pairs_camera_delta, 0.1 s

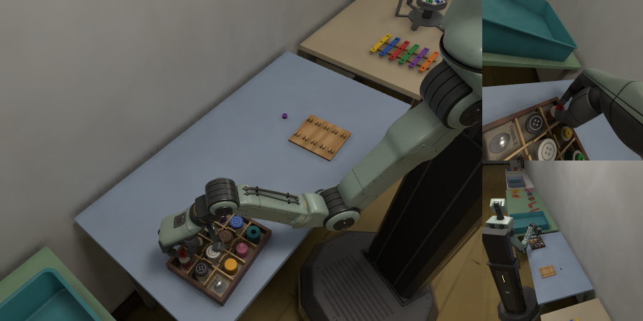R -157 249 1022, 4 64 77, -100 5 1, 4, tips 19 41 148, 21 74 150, 8 54 75, -13 51 67. Base. Camera 1025, -4 -64 -77

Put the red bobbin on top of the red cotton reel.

position x=+0 y=+1 z=+2 grip=-4 thumb thumb_x=+2 thumb_y=+10 thumb_z=-3 index index_x=+1 index_y=-10 index_z=-3 middle middle_x=+0 middle_y=+0 middle_z=+0 ring ring_x=+0 ring_y=+0 ring_z=+1 | base forward=+0 left=+0 turn_left=+0.0
